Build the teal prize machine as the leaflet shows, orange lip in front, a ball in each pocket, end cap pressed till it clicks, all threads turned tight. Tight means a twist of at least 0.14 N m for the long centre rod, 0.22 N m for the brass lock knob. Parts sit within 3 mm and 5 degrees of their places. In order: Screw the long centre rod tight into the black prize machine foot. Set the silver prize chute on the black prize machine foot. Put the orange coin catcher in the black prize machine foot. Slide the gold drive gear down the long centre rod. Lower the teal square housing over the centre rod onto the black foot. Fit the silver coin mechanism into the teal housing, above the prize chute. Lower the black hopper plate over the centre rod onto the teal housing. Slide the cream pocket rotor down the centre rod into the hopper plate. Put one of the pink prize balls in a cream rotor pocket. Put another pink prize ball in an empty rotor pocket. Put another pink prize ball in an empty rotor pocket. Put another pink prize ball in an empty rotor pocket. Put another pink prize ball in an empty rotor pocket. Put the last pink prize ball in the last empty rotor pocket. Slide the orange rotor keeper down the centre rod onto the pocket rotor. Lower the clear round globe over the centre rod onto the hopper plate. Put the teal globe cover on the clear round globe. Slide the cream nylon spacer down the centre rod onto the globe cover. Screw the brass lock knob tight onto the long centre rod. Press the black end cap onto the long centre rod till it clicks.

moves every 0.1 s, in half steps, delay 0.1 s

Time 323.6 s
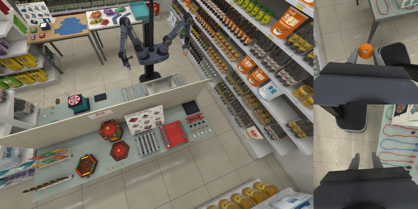C564 R418790512518598510550500414037e419678562 L618812613500581442400500499044e594693624

B507431500
B508430501
B508429500
B508426500
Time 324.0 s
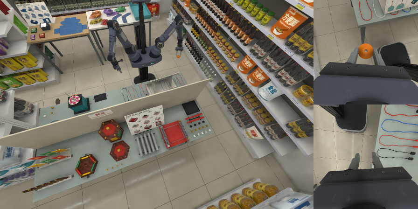C564 R391790499518598510550500414037e392678548 L590812599500582442400500499044e567693611

B509424500
B509425501
B508426500
B509423500
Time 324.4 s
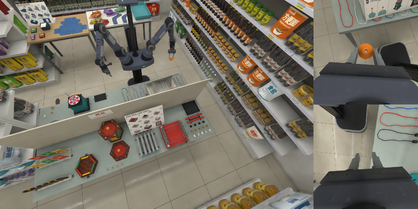C564 R361790484518598510550500414037e362678533 L561812585500582442400500499044e537693596

B509423500
B508424501
B508425501
B509425500
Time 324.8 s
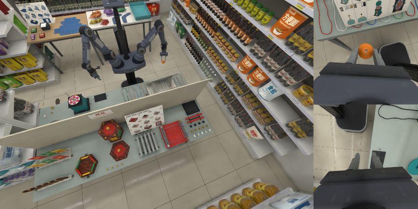C564 R331790469518598510550500414037e333678518 L531812570501582442400500499044e508693581

B509424500
B508426500
B508425500
B508426500
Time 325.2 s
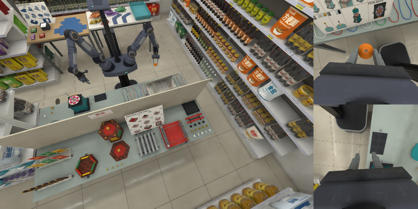C564 R302790454518598510550500414037e303678503 L502812555500582442400500499044e478693566

B508427501
B508431501
B508431500
B508432500
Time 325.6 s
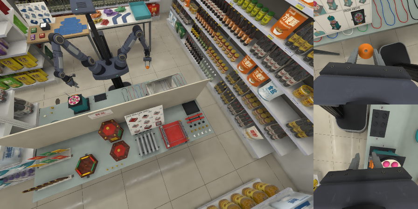C564 R275790440518598510551500414037e276678489 L474812541501582442400500499044e451693553

B508433500
B507435500
B507437500
B507440500
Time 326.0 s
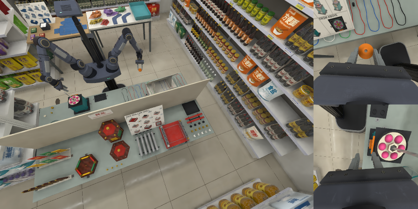C564 R250790427518598510551500414037e251678477 L449812528501582442400500499044e425693540

B507442500
B506446500
B506448501
B505452501
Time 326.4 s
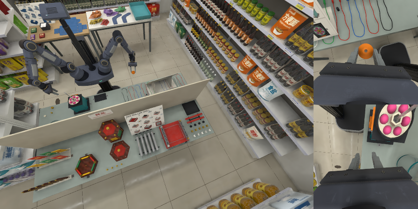C564 R228790416518598510551500414037e229678466 L427812517501582442400500499044e404693529

B505454500
B505456500
B505459500
B504463500
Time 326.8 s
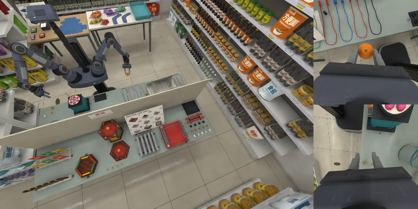C564 R211790407518598510551500414037e212678457 L410812509501582442400500499044e387693520

B504466500
B504469500
B503472500
B502476500
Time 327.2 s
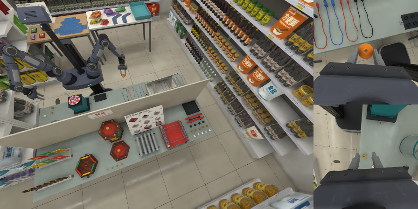C564 R199790401518598510551500414037e200678451 L398812502501582442400500499044e375693514

B502481500
B502484500
B502487500
B501490500
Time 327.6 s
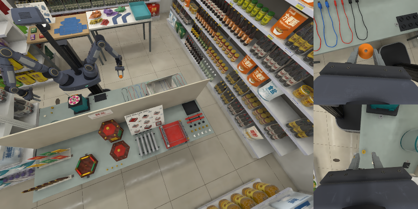C564 R192790398518598510551500414037e193678447 L392812499501582442400500499044e368693511

B501495500
hold
hold
hold
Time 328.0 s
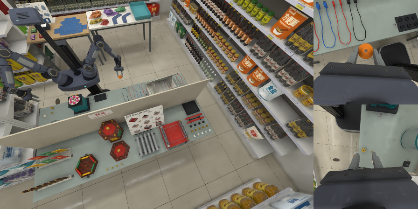C564 R191790397518598510551500414037e192678446 L390812499501582442400500499044e367693510

hold
L496496498500502500500
L484490482500512500500
L470480463500524500500
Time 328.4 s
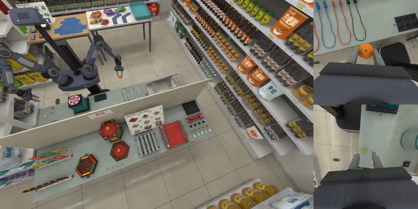C564 R191790397518598510551500414037e192678447 L389811497499582442400500502044e366692509

L453468440500536500500
L441462427500544500500
L435458419500550500500
L435456419500552500500
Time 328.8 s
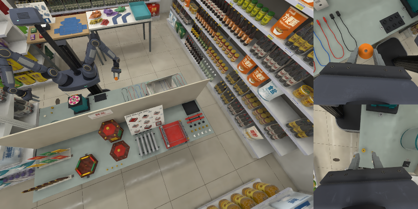C564 R191790397518598510551500414037e192678447 L378804482481582446406500533044e357685505

L435458421500552500500
L435458421498552501500
L436456423498550501500
L434456424500550500500
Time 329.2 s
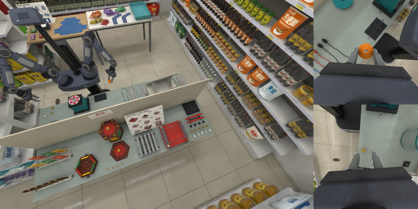C564 R191790397518598510551500414037e192678447 L364795464462582457426500567044e347680504

L431456427500550500500
L431456429498550501500
L430456432498552501500
L427456435498552501500
